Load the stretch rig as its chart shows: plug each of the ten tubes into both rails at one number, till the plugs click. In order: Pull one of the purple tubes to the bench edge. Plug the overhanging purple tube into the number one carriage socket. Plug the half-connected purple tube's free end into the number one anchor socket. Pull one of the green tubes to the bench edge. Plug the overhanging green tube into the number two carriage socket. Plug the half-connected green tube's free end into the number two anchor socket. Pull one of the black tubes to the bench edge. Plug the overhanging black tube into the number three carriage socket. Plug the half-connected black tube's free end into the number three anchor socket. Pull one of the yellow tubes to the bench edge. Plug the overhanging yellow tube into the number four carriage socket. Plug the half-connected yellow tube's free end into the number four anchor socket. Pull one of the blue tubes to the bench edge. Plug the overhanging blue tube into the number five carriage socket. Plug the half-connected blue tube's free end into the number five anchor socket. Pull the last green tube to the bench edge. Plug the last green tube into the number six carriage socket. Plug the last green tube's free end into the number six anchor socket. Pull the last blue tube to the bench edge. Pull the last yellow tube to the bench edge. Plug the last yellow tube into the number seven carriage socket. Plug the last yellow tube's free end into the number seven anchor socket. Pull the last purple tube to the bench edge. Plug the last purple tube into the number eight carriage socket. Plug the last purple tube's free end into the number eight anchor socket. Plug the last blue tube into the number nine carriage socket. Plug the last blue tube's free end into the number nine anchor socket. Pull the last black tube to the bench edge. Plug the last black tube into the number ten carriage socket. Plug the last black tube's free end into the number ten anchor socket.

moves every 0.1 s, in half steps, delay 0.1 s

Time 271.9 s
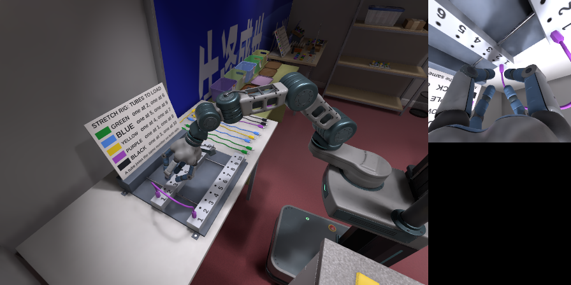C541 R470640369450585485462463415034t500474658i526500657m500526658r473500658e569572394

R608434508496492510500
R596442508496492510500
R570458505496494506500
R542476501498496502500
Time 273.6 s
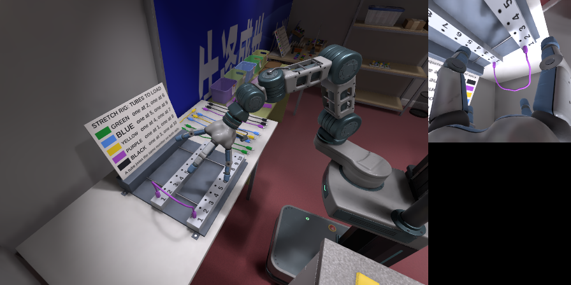C541 R494625371444580479472458414160t500408659i613500647m500591658r387500647e598555404

Rt500501499i510500492m500499499r491500492
R504504506t500512500m500488500r494500495
R510508514502500498500
R522514528502502494500t500511500m500489500
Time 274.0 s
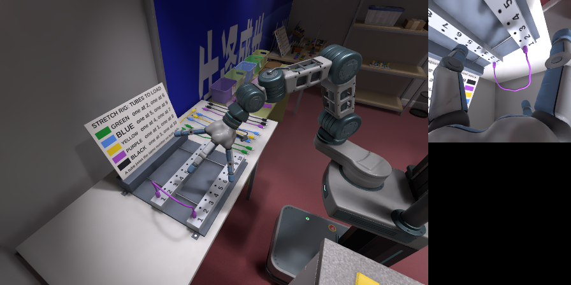C541 R495625371444580479472458414160t500411658i623500639m500590658r377500639e598555404

R535524543504502492500t500510499m500489499
R541530555506502490500t500510500m500489500
R545530559506502488500t500511500m500489500
R547532559506502488500t500512500m500488500
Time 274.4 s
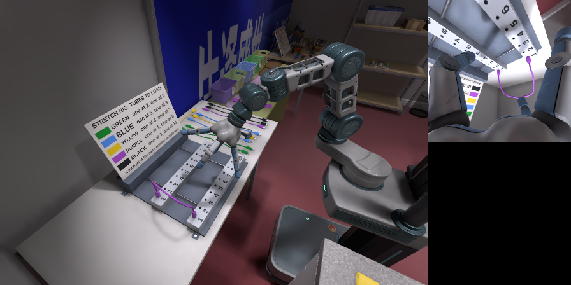C541 R501630380447583482469461413130t500426658i624500638m500574658r376500638e602554407

R547534559506502488500t500511500m500489500
R547532561506504488500t500511500m500489500
R547534561508504486500t500511500m500488500
R547534559508502486500t500512500m500488500
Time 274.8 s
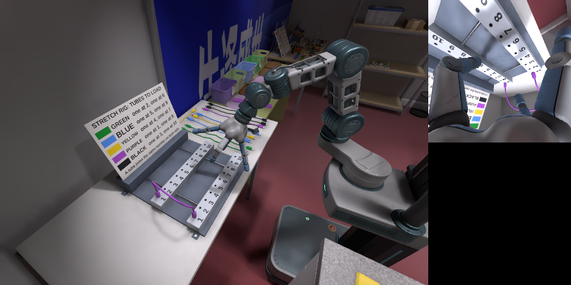C541 R511637392454588487464468413103t500440658i624500638m500562658r376500638e607553412

R547532559506502488500t500512497m500488500
R547532561506504488500t500512487m500488492
R547532561508504488500t500511479m500488482e514506518
R545534559508504488500t500512475m500487474
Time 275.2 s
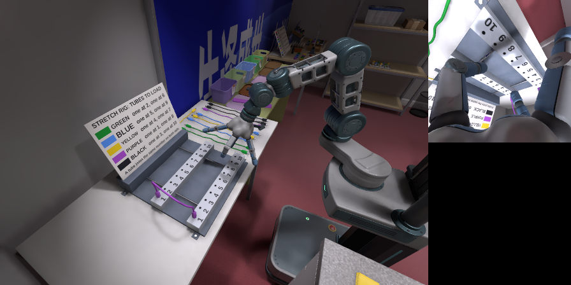C541 R521644405462592492460475412072t500456653i624500638m500547656r376500638e611552415

R547534559506502488500t500511482m500488477
R547532561506502488500t500511490m500489485
R545532561508504488500t500509497m500490493
R547534559508504488500m500492498
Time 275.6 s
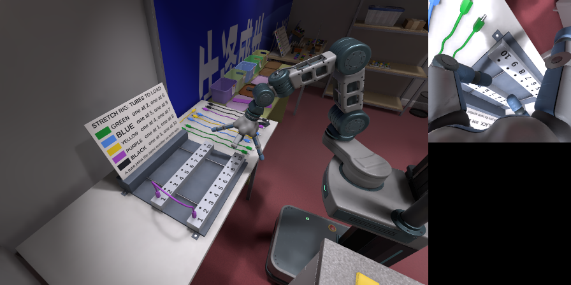C541 R532651419471596497456484412038t500472628i624500638m500530629r376500638e614553420

R547534559508504488500t500501500m500497499
R547534561506504488500t500503498i498500502m500495497r502500501
R545532561506502490500t500501500i500500501m500499499r501500500
R545532559508502490500t500503498i497500503m500496497r503500502
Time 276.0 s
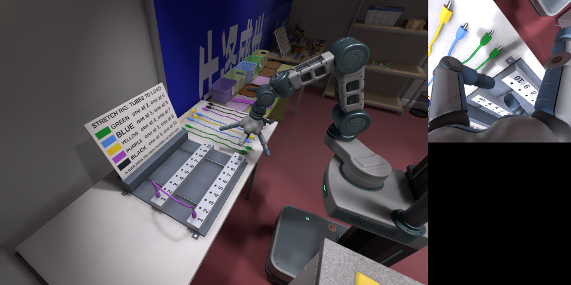C541 R541658430478597502453491412029t500476627i624500638m500524627r376500638e615553422

R543530555508504490500t500500501i499500501m500500501r500500501
R535524543506504490500i501500499r499500500
R523516530504502494500m500501502r498500498
R512508514
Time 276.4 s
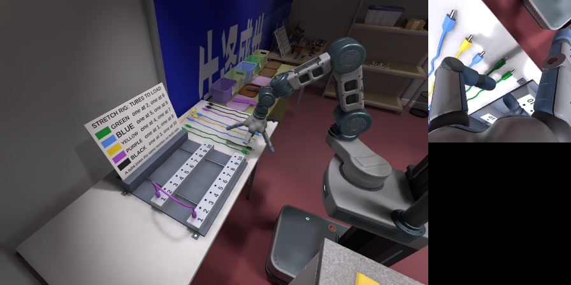C541 R550664442485599507451498413025t500478627i622500640m500522626r377500639e615554425

hold
hold
hold
hold
R502508500
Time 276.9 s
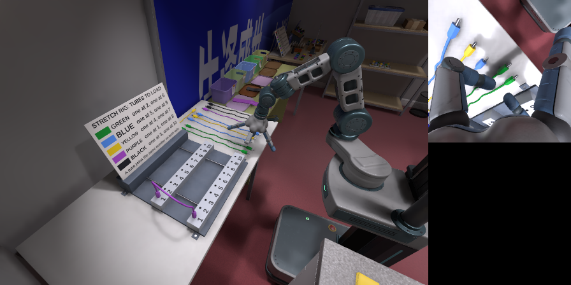C541 R552665444486599508451500413026t500478627i624500638m500523627r376500638e615555426

R504518498
R510536494
R514548492500502500500
R516556492
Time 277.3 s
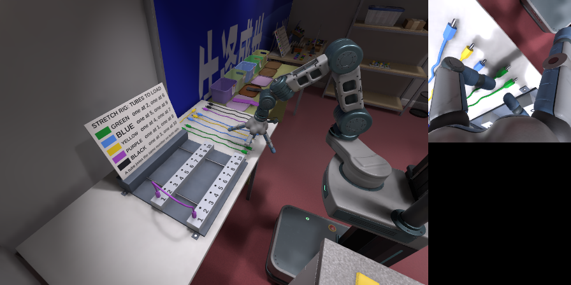C541 R553670443486599508450500413026t500478627i624500638m500523627r376500638e612556426

R514554492
R510544494e482522504
R502532498
R492518506
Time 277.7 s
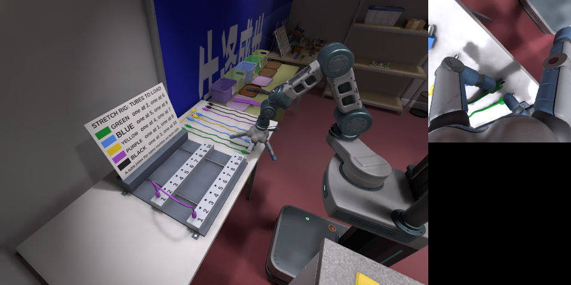C541 R555680441486599508450500414026t500478627i624500638m500523627r376500638e608559427

R482510510
R486504508
hold
hold
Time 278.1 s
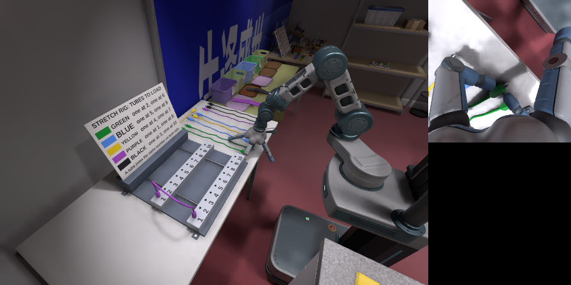C541 R553683443486599508450500414026t500478627i624500638m500523627r376500638e605562428

hold
hold
Rt500505500m500495500
hold
Rt500505500m500495500
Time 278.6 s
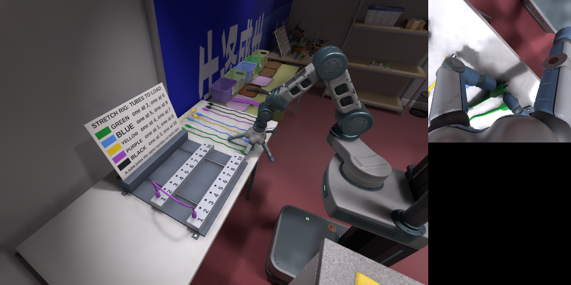C541 R553683443486599508450500414022t500480627i624500638m500521627r376500638e606562428

Rt500505500m500495500
Rt500505500m500495500
Rt500505500m500495500
Rt500500499m500500499
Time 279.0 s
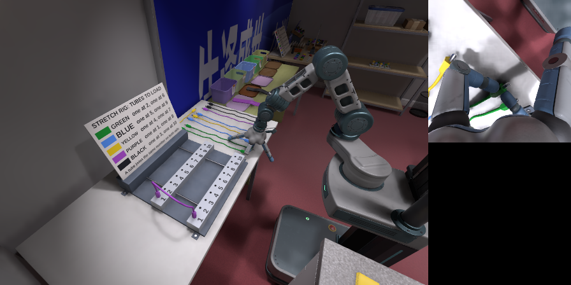C541 R553683443486599508450500414010t500486628i624500638m500515628r376500638e606562428

Rt500501498i499500501m500498497r501500501
Ri497500503r504500503
Rt500502499i495500504m500496498r505500504
Ri495500504m500497498r506500505
